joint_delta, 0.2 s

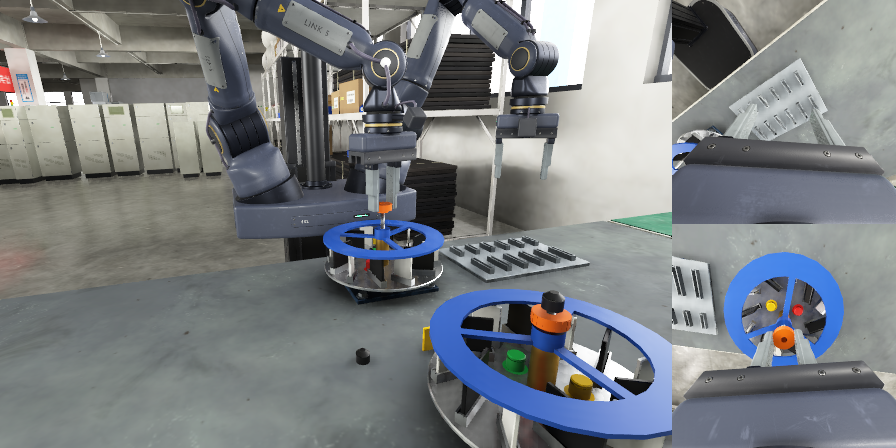R joints -12 45 34 102 -45 62 -124, 390 23 149, 0 0 -100, 25 -97 0, 29. L joints 25 5 2 117 -24 52 -47, 332 367 172, 0 0 -100, 62 78 0, 77. Torso joints 526. Base. Camera 975 -228 296, -92 26 -28, 28 96 -3

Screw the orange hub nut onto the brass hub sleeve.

R503508503501491497477472
